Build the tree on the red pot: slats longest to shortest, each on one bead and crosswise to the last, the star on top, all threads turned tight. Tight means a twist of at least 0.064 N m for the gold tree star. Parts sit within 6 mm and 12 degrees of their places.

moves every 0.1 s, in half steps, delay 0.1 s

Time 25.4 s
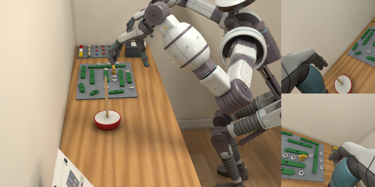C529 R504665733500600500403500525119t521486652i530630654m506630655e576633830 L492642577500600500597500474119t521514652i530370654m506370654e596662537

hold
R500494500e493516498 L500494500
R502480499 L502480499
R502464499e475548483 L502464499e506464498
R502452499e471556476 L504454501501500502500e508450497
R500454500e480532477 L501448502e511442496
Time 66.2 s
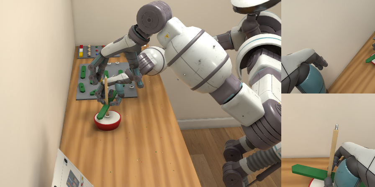C529 R465700580477589460405488528010t524536633i526576636m509556580e551683696 L485619488499600500597500475119t521514652i530370654m506370654e594634448

R503548501t501506498i502491496e513526502
R503528501t501507497e507514502
hold
hold
Rt500507497
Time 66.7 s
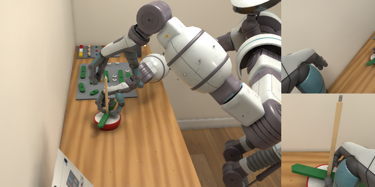C529 R465710580476589460405488528009t524536633i527576636m509556579e553689696 L485619488500600500597500475119t521514652i530370654m506370654e594634448

Rt500505498i501493497
R502500499t500502499i500497499
R502502499t500499500i500501500
hold
R501496504t500498500
R505486520t500498500i500501500
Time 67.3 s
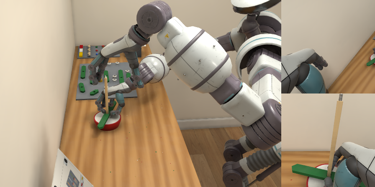C529 R465710580477589460405488528011t524535633i527578637m509556579e554690696 L486619488500600500597500475119t521514652i530370654m506370654e594634448

R508478542t500496500i500503500
R509478569499506498500t500494500i499508499m500499504e514490554
R509486590501512496500m500500507e520490565
R507492601500516494500t500498500i499505499m500500507e524496566
R504498604500518494500t500501500m499500508e527500561
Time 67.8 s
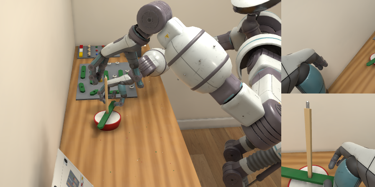C529 R468706596475589461407489534020t524529633i526585636m509555584e557688707 L486619488499600500597501475119t521514652i530370654m506370654e594634448

R502502605502520493500m499500507e528498558
R502502605501522491500m500499506e529496556
R502502605499522492500e531496553
R502504605499520492500e533496554
R502506605499520492500e533496552
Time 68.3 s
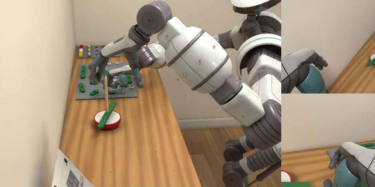C529 R468706625474590465414495551019t524530633i526586635m509554593e565688723 L486619488499600500597501475119t521514652i530370654m506370654e594634448

R503506602500520494500e534496550
R502508605500520494500e536496549
R502506605500520494500e535494547
R502510605499520492500e537494547
R502510605497520492500e538494544
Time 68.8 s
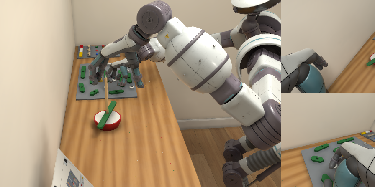C529 R469708656474591469426501568019t524530633i526586635m509554593e577687740 L486619488499600500597501475119t521514652i530370654m506370654e594634448

R502514605498520494500e540496543
R503514602498518494500e539496542
R501514603498518494500e539494540
R501516603498518494500e540494537
R503518602498518494500e539494533
